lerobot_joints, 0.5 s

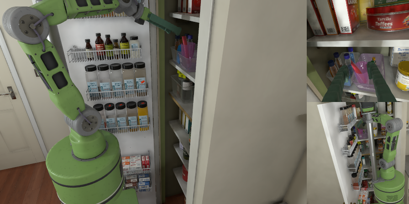R joints -31 -20 108 -23 31 -153, 579 226 736, 85 27 -45, 30 -96 -1, 56. Torso joints 191. Camera 188 -795 889, 23 85 -47, 96 -27 -3
{"j1.pos": -30.7, "j2.pos": -20.3, "j3.pos": 108.3, "j4.pos": -23.4, "j5.pos": 31.4, "j6.pos": -153.3, "grip.pos": 40, "t1.pos": 190.9}

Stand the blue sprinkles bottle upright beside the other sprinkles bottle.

{"j1.pos": -31.3, "j2.pos": -20.3, "j3.pos": 107.3, "j4.pos": -23.4, "j5.pos": 34.1, "j6.pos": -153.4, "grip.pos": 50, "t1.pos": 190.9}
